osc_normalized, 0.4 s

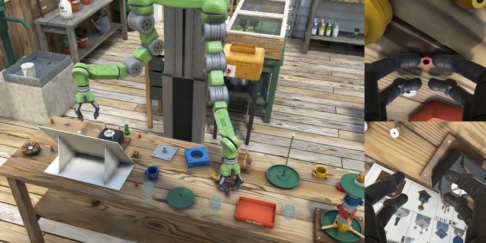R 428 -390 169, 14 9 -99, -54 84 0, 54, tips 18 -35 146, 18 35 147, -18 35 146, -18 -35 146. L 571 421 2, 17 10 -98, -50 87 0, 13, tips 18 15 130, 18 -13 130, -18 -12 130, -18 12 130. Base. Camera 1809 522 1270, -78 -22 -58, -28 96 1

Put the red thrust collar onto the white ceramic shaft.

[0.000, 0.000, 0.000, 0.000, 0.000, 0.000, 0.15, 0.000, 0.000, 0.000, 0.000, 0.000, 0.000, 0.000, 0.000, 0.000, 0.000, 0.000, 0.000, 0.000, -0.001, 0.072, 0.000, 0.000, 0.000, 1.00, 0.000, -0.010, -0.002, 0.000, 0.010, -0.001, 0.000, 0.016, -0.002, 0.000, -0.018, -0.002, 0.000, 0.000, 0.000]
